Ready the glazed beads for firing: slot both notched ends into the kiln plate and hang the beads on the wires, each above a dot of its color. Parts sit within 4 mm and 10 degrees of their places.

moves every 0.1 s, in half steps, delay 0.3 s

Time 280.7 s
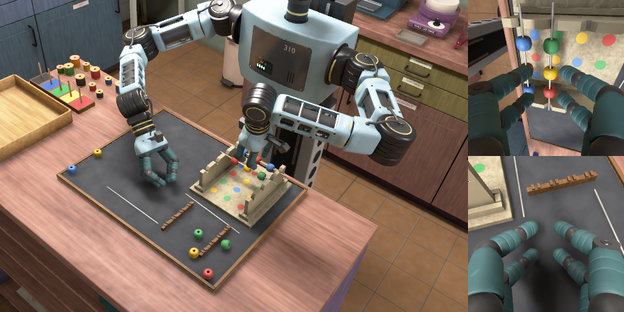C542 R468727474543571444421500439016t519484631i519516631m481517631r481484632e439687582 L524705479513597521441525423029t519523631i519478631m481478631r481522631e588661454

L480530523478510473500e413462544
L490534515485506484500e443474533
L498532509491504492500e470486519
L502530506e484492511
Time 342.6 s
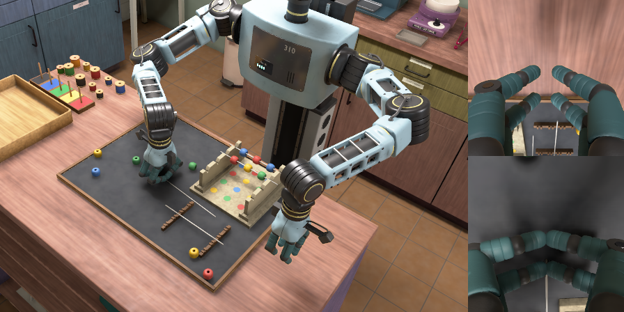C542 R464736484500600500566500575000t519493609i519507608m481507608r481493608e449689559 L542713410500600500439500421012t519514631i519486631m481486631r481514631e604649455

hold
Rt500499500i500500499m500502500r500498500
Rt500496500i500504500m500505501r500495501
R501500502500502500500t500494500i500506501m500507501r500493501
Re505506496
hold
Rm500501500r500499500
R501496504500498500500
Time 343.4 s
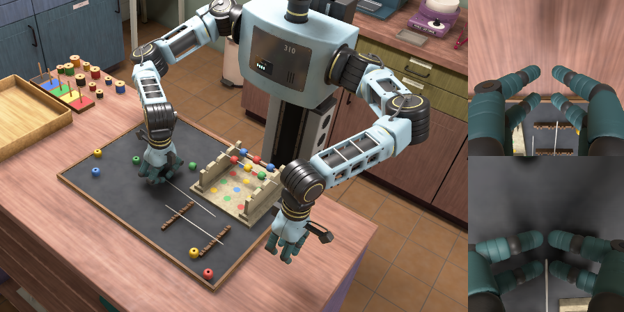C542 R464736484500600500566500575005t519489609i519511609m481512609r481488609e449688559 L542713410500600500439500421012t519514631i519486631m481486631r481514631e604649455

R502492501m500499500r500501500
R507488496
R516486489
R527488479m500499500r500501500
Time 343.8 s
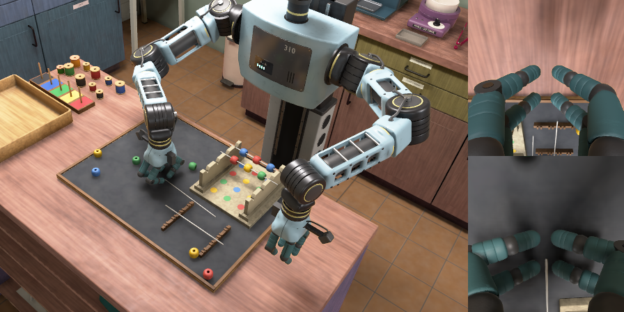C542 R464736484500600500566500575009t519487609i519512609m481514609r481486609e449689559 L542713410500600500439500421012t519514631i519486631m481486631r481514631e604649455

R537490470 L501498502
R542492465
R542494467
R536496473
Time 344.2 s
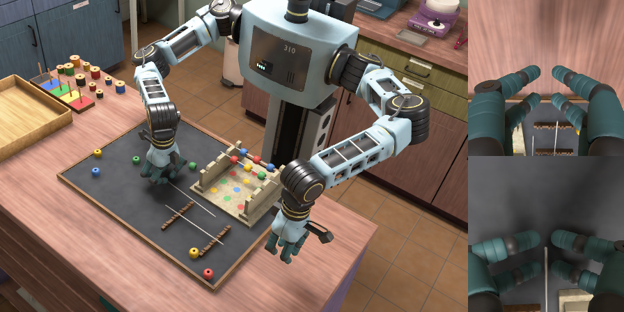C542 R468734481500600500566500576009t519487609i519513609m481513609r481487609e452688555 L542713410500600500439500421012t519514631i519486631m481486631r481514631e604649455

R526496482
R514498490
hold
hold
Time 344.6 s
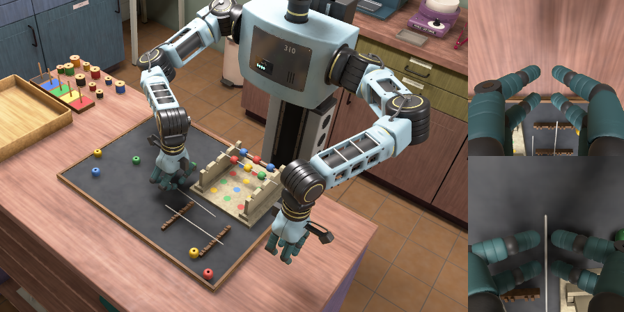C542 R474734476500600501566500576009t519487609i519513609m481513609r481488609e455687551 L542713410500600500439500421012t519514631i519486631m481486631r481514631e604649455

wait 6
R499504504
R499508504
R499514504
R499518504
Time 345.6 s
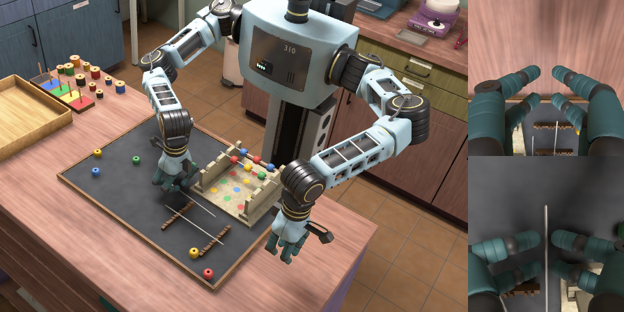C542 R475733475500600500566500576009t519487609i519513609m481513609r481488609e457687549 L542713410500600500439500421012t519514631i519486631m481486631r481514631e604649455

R499516502
R499512502
hold
hold
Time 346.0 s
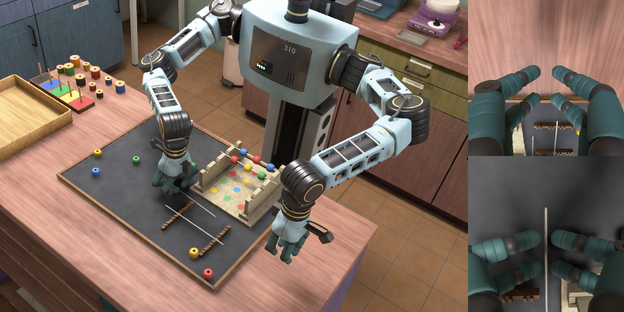C542 R475736475500600500566500575009t519487609i519513609m481513609r481488609e457688549 L542713410500600500439500421012t519514631i519486631m481486631r481514631e604649455

R501504504t500505500i500495500m500495500r500505500
R501506504
R501506504500498500500t500505500i500495500m500495500
Rt500505500i500495500m500495500r500505500
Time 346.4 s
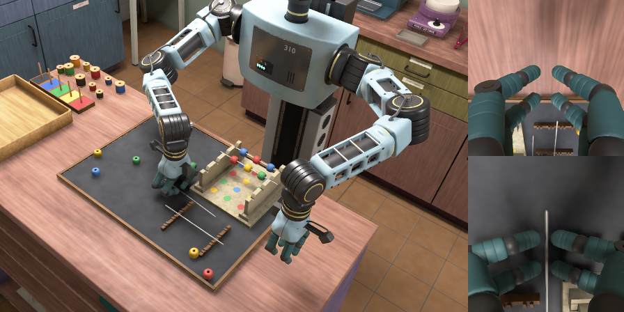C542 R475737475500600500566500575007t519488609i519512609m481512609r481488609e457688549 L542713410500600500439500421012t519514631i519486631m481486631r481514631e604649455

Rt500501500i500499500m500499500r500501500
Rt500501499i500498499m500498499r500503499
Rt500502499i500496498m500496498r500504498
hold
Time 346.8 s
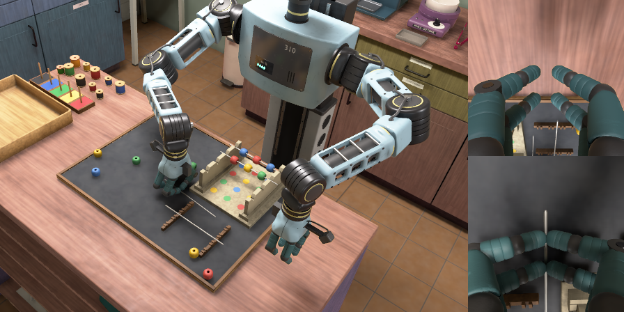C542 R475737475500600500565500576000t519494609i519507609m481507609r481493609e457689549 L542713410500600500439500421012t519514631i519486631m481486631r481514631e604649455

R499496502500502500500
R499488502m500498499
R499480502
R501476504t500502499i500497498m500497498r500503498
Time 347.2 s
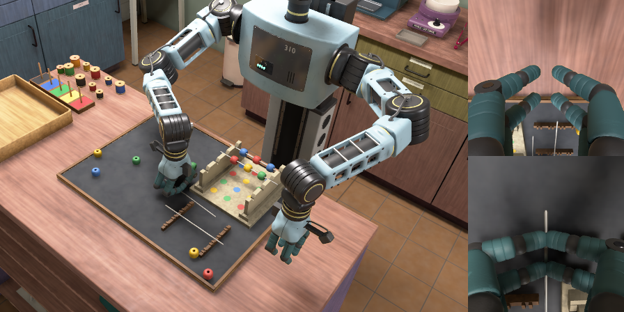C542 R475737475500600500565500576000t519495608i519505608m481505608r481495608e457689549 L542713410500600500439500421012t519514631i519486631m481486631r481514631e604649455

R501482504t500502498
Ri500496497m500496497r500504497
hold
hold
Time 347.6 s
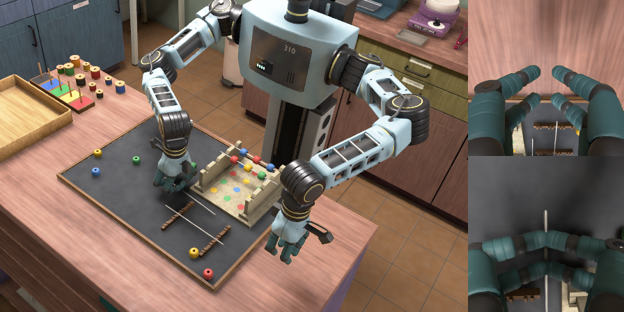C542 R475735475500600500566500575000t519495608i519505608m481505608r481495608e456688549 L542713410500600500439500421012t519514631i519486631m481486631r481514631e604649455

R499492502
R501482502
R501464502
R504448499
R505434490500498500500
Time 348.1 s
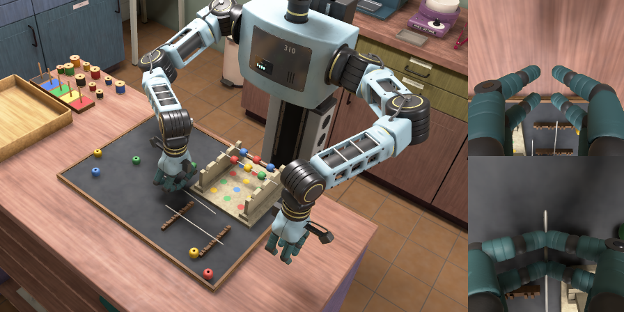C542 R475733475500600500566500575000t519495608i519505608m481505608r481495608e456687549 L542713410500600500439500421012t519514631i519486631m481486631r481514631e604649455

R510428476498498501500
R518438455498496501500
R527454436497494503500
R532484426497492503500
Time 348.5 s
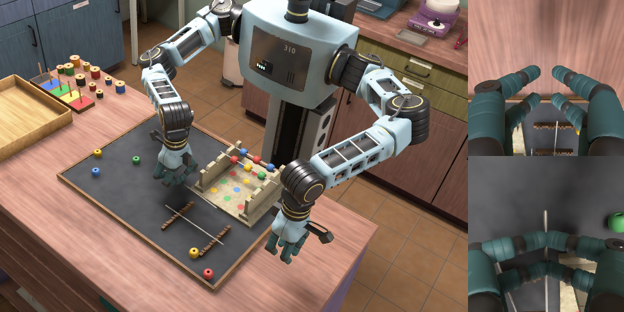C542 R475726474500600500566500575000t519495608i519505608m481505608r481495608e456684548 L542713410500600500439500421012t519514631i519486631m481486631r481514631e604649455

R532510426497492503500
R526536440
R517552458496496501500
R508560477
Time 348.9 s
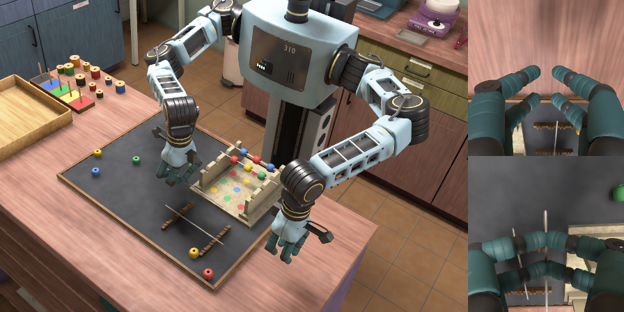C542 R479718465499600499563501577000t519495608i519505608m481505608r481495608e464677539 L542713410500600500439500421012t519514631i519486631m481486631r481514631e604649455

R504560491496498501500
R501552498
R501540502
R501524502
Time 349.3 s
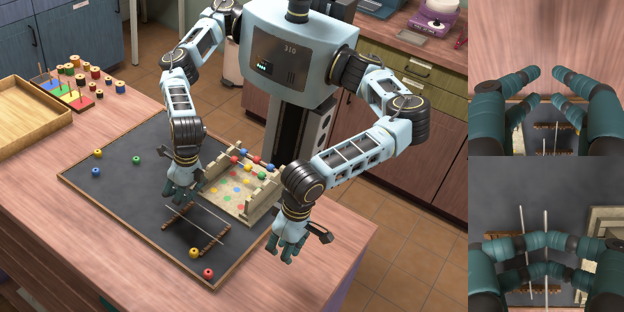C542 R483725456499600499561502579000t519495608i519505608m481505608r481495608e474676533 L542713410500600500439500421012t519514631i519486631m481486631r481514631e604649455

R501514504
R501506504498500501500
hold
hold
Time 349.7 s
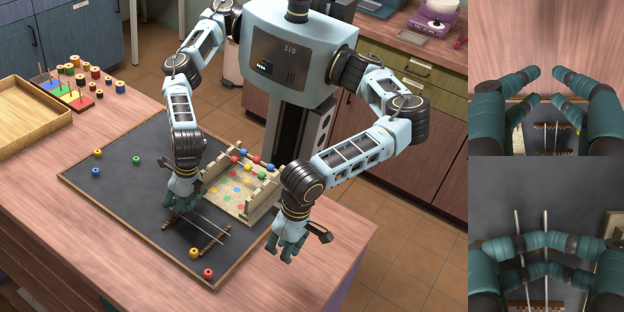C542 R483733455498600498561503579000t519495608i519505608m481505608r481495608e475679533 L542713410500600500439500421012t519514631i519486631m481486631r481514631e604649455

hold
R499498504500502500500t500502499i500497498m500497498r500503498
Rt500501499i500499499m500499499r500501499
Rt500499500i500501500m500501500r500499500
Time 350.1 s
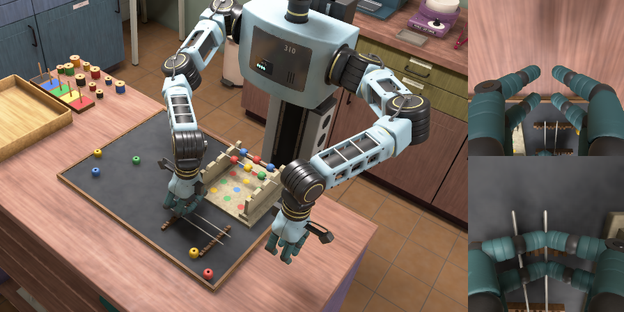C542 R483734455498600497561503579000t519495608i519505608m481505608r481495608e475680533 L542713410500600500439500421012t519514631i519486631m481486631r481514631e604649455

Rt500496500i500503500m500503500r500497500
R499494504t500494500i500506500m500506500r500494500
R499486504t500491501i500509501m500509501r500491501
R499470504500498500500i500508501m500508501
